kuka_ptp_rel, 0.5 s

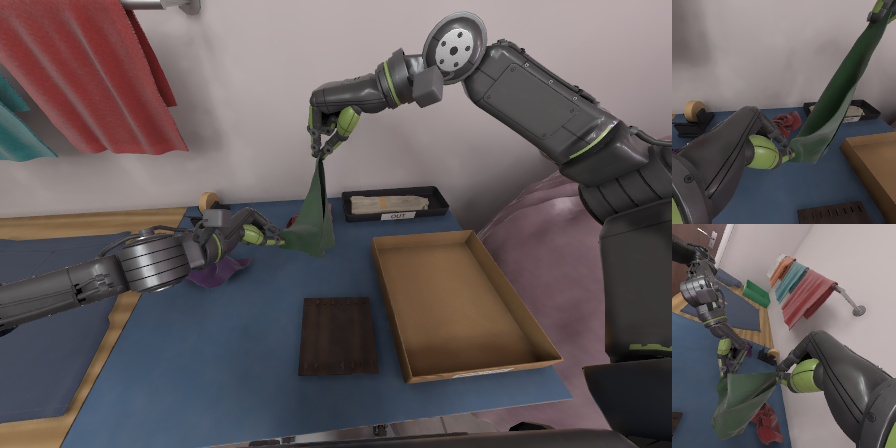R joints 97 37 -69 99 111 -55 -9, 464 8 1151, 8 37 -93, 27 89 37, 0, tips 12 40 125, 17 50 125, 6 45 63, -10 43 56, -22 42 51. L joints 67 65 -74 141 34 -55 110, 423 103 973, 19 -65 -74, -98 -16 -11, 0, tips 17 -39 125, 17 -51 126, 6 -45 63, -10 -43 56, -22 -42 51. Torso joints 374. Base. Head -3 46. Camera 103 -4 1344, 69 -4 -72, -5 -100 0

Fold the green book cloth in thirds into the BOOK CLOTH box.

R: PTP_REL {A1 4.89, A2 6.40, A3 -4.86, A4 8.97, A5 -13.70, A6 1.51, A7 21.72}
L: PTP_REL {A1 9.74, A2 -4.30, A3 0.89, A4 -1.79, A5 10.62, A6 -10.90, A7 -11.06}
